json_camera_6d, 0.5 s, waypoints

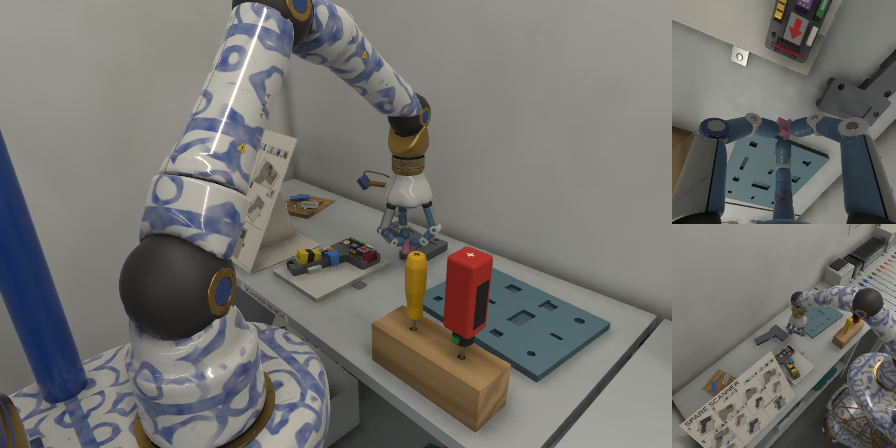R 138 37 917, 5 91 42, 85 -26 46, 15, tips 0 -15 132, 14 8 132, -14 7 133. Base. Camera 1303, -5 -91 -42
{"arm": {"position": [0.138, 0.037, 0.917], "rotation": [-0.524, -0.338, 0.782, 0.851, -0.256, 0.459], "gripper": 0.015, "thumb": [0.000, -0.015, 0.132], "index": [0.014, 0.008, 0.132], "middle": [-0.014, 0.007, 0.133]}, "base": [0.000, 0.000, 0.000]}

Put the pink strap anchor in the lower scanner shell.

{"arm": {"position": [-0.045, 0.027, 0.940], "rotation": [-0.463, -0.349, 0.815, 0.885, -0.225, 0.407], "gripper": 0.000, "thumb": [0.000, -0.013, 0.131], "index": [0.009, 0.006, 0.130], "middle": [-0.007, 0.005, 0.129]}, "base": [0.000, 0.000, 0.000]}
